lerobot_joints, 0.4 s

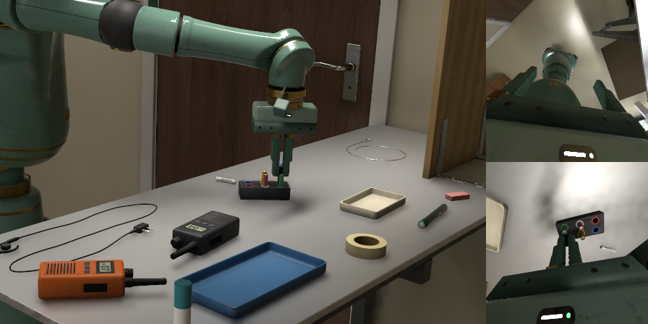R joints 96 47 -98 45 126 -99 -62, 588 -485 50, 0 1 -100, -100 0 0, 7. L joints 138 7 -96 98 161 -102 119, 347 -37 293, 0 0 -100, 0 -100 0, 110. Torso joints 320. Camera 363 -1884 473, 11 95 -28, 99 -9 5
{"right_j1.pos": 95.6, "right_j2.pos": 46.7, "right_j3.pos": -98.3, "right_j4.pos": 45.4, "right_j5.pos": 126.5, "right_j6.pos": -98.7, "right_j7.pos": -61.8, "right_grip.pos": 7, "left_j1.pos": 137.9, "left_j2.pos": 6.8, "left_j3.pos": -95.8, "left_j4.pos": 97.9, "left_j5.pos": 161.4, "left_j6.pos": -102.4, "left_j7.pos": 119.1, "left_grip.pos": 100, "t1.pos": 319.7}

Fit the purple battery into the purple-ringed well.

{"right_j1.pos": 94.3, "right_j2.pos": 46.5, "right_j3.pos": -98.0, "right_j4.pos": 44.9, "right_j5.pos": 125.8, "right_j6.pos": -97.3, "right_j7.pos": -62.6, "right_grip.pos": 5, "left_j1.pos": 137.9, "left_j2.pos": 6.8, "left_j3.pos": -95.8, "left_j4.pos": 97.9, "left_j5.pos": 161.4, "left_j6.pos": -102.4, "left_j7.pos": 119.1, "left_grip.pos": 100, "t1.pos": 319.8}
